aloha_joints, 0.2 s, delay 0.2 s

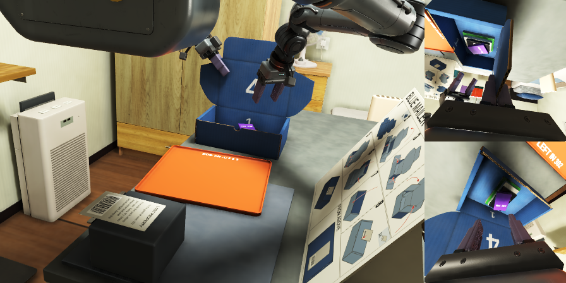R joints 66 44 -74 95 -64 -19 86, 570 -167 1097, 33 28 -90, -69 72 -2, 57. L joints 85 7 -111 36 -40 49 51, 674 -1 1138, -2 -70 -71, 100 -1 -2, 7. Torso joints 617. Base. Camera -555 -349 1403, 88 27 -38, 32 -94 7
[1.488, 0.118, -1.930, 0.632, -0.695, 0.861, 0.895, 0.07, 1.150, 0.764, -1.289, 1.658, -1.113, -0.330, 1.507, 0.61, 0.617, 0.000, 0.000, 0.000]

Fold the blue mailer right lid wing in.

[1.470, 0.281, -1.805, 0.931, -0.672, 0.600, 0.851, 0.00, 1.201, 1.017, -1.244, 1.684, -1.021, 0.012, 0.984, 0.61, 0.617, 0.000, 0.000, 0.000]
